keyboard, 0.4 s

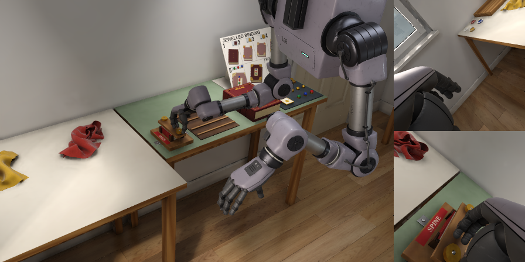R -36 951 1456, 0 100 0, -61 0 79, 38, tips 15 20 124, 23 74 125, 5 73 125, -11 40 65, -27 38 58. L 152 767 831, 0 100 0, 94 0 34, 96, tips 15 12 123, 26 -105 124, 5 -106 125, -16 -106 122, -40 -102 103. Base. Camera 1039, 2 55 83, 100 -4 0

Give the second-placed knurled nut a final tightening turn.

R> d31 r56 s5 x1 ring 0 -1 1 little 0 0 1
